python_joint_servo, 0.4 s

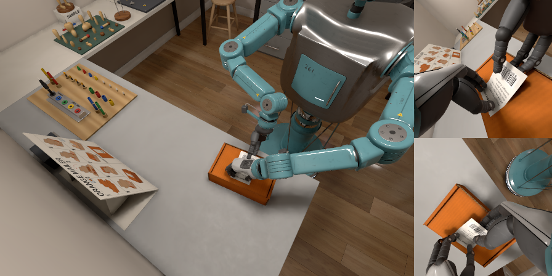R joints 88 10 -89 92 56 -77 -118, 564 39 114, 81 33 -48, -45 -19 -88, 18, tips 15 29 124, 21 61 126, 4 61 125. L joints 96 20 -101 58 116 -45 -40, 635 65 90, 1 0 -100, -39 92 0, 36, tips 15 -21 124, 21 -72 125, 4 -71 125. Torso joints 239. Base. Camera 918 262 853, -32 -45 -83, -77 64 -5
right.servo_j([1.528, 0.174, -1.552, 1.604, 0.975, -1.351, -2.060])
right.gripper.move(0.018)
right.move_thumb(0.015, 0.029, 0.124)
right.move_index(0.021, 0.061, 0.126)
right.move_middle(0.004, 0.061, 0.125)
left.servo_j([1.672, 0.343, -1.765, 1.020, 2.025, -0.788, -0.700])
left.gripper.move(0.036)
left.move_thumb(0.015, -0.021, 0.124)
left.move_index(0.021, -0.072, 0.125)
left.move_middle(0.004, -0.071, 0.125)
torso.move(0.239)
base.move(0.000, 0.000, 0.000)

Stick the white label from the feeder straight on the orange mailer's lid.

right.servo_j([1.526, 0.201, -1.554, 1.673, 0.967, -1.372, -2.023])
right.gripper.move(0.026)
right.move_thumb(0.015, 0.026, 0.124)
right.move_index(0.021, 0.067, 0.125)
right.move_middle(0.004, 0.068, 0.125)
left.servo_j([1.651, 0.341, -1.764, 1.007, 2.027, -0.781, -0.718])
left.gripper.move(0.034)
left.move_thumb(0.015, -0.023, 0.124)
left.move_middle(0.004, -0.074, 0.126)
